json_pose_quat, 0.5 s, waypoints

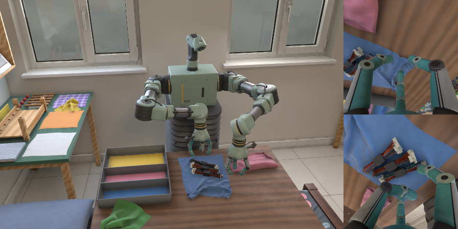R 411 -7 69, 19 3 -98, -98 -2 -19, 65, tips 0 26 111, 42 24 147, -41 24 147. L 590 121 98, 0 0 -100, 65 76 0, 40, tips 0 28 147, 24 -14 147, -24 -14 146. Base. Camera 1643 -267 973, -88 8 -47, 10 100 -2
{"right": {"position": [0.411, -0.007, 0.069], "rotation": [0.078, -0.713, 0.695, -0.059], "gripper": 0.065, "thumb": [0.000, 0.026, 0.111], "index": [0.042, 0.024, 0.147], "middle": [-0.041, 0.024, 0.147]}, "left": {"position": [0.590, 0.121, 0.098], "rotation": [0.001, -0.345, -0.938, 0.001], "gripper": 0.040, "thumb": [0.000, 0.028, 0.147], "index": [0.024, -0.014, 0.147], "middle": [-0.024, -0.014, 0.146]}, "base": [0.000, 0.000, 0.000]}

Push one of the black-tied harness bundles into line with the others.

{"right": {"position": [0.378, -0.001, 0.043], "rotation": [0.071, -0.716, 0.692, -0.068], "thumb": [0.000, 0.026, 0.110]}, "left": {"position": [0.590, 0.121, 0.097]}}
